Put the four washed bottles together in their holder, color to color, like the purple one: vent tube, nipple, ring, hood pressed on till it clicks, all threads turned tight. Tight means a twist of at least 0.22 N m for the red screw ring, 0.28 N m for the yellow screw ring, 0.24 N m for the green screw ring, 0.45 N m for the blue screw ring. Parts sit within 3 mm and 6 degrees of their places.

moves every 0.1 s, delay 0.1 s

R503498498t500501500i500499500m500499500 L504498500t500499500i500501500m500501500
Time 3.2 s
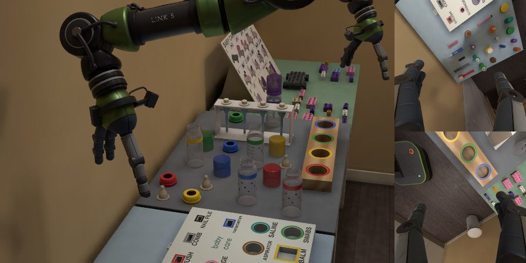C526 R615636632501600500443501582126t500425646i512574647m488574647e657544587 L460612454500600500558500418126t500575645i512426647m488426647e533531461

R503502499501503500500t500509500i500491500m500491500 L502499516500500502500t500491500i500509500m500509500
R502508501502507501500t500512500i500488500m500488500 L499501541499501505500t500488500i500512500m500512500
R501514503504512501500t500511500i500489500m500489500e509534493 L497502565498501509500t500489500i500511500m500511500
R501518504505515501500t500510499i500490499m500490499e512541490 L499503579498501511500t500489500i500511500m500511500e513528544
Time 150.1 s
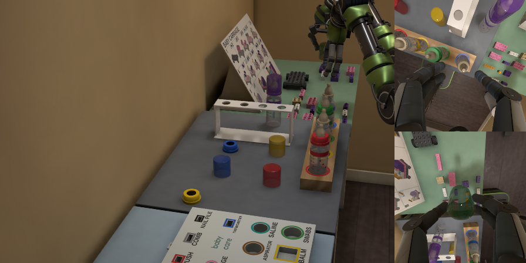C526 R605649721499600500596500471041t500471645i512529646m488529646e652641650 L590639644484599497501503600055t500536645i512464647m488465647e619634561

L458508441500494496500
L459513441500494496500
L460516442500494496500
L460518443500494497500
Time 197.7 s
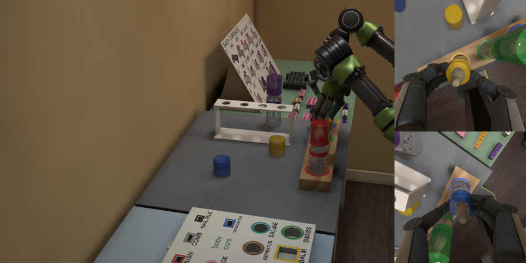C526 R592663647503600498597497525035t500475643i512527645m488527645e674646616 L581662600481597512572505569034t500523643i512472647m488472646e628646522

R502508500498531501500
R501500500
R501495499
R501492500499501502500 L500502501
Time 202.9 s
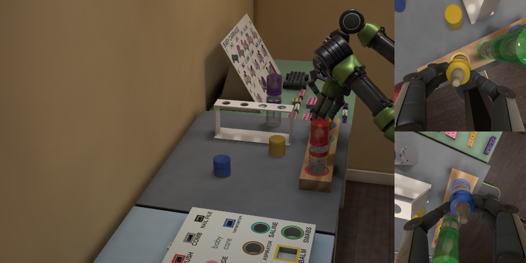C526 R592663648504600498600497508035t500476643i512528645m488528645e676645616 L581662600481597512572505569035t500523643i512472647m488472646e628646522

R501500500
R501496500
R501494499500494502500
R500494499500476502500
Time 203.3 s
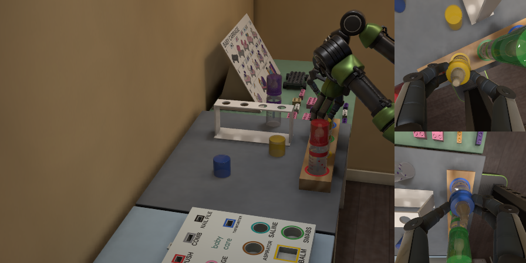C526 R592663648503600495599497487034t500476643i512528646m488528646e677645616 L580662600481597512572505569035t500523643i512472647m488472646e627646523

R500495498501458502500
R500498498501448502500
R500499498501444502500
R500499498500443502500
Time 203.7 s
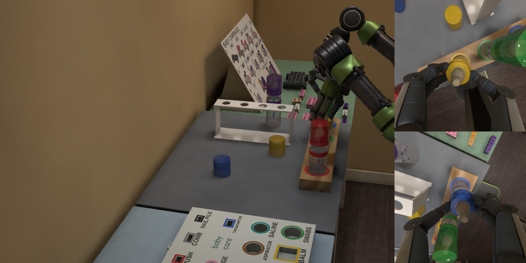C526 R592661647503600497597497523034t500476643i512528646m488528646e674646617 L580662600481597512572505569035t500523643i512472647m488472646e627646523

R500502498500452502500
R500506499499469502500
R500512498
R500518498 Lm500531488
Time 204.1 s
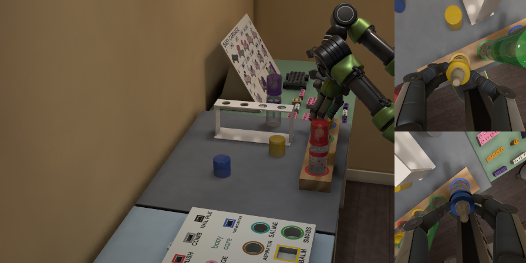C526 R592662647503600500571498571034t500476643i512528646m488528646e668646620 L580662600481598512572505569035t500523643i512472647m488472646e627646523

R500519498499507500500
R500519500499520500500
R500519501498533500500
R500518502497541500500
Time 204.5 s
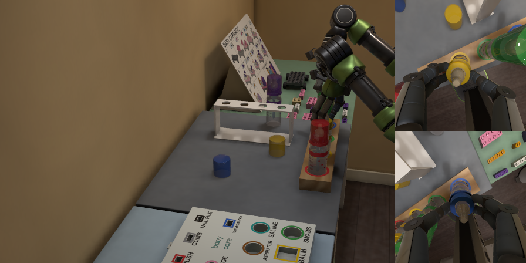C526 R592663647503600501572497569035t500476643i512528645m488528645e668646620 L581662600481597512572505569035t500524643i512472647m488472646e628646522

R501518502496544501500
R502518501496546501500
R502518501496546501500
R502518501497546501500
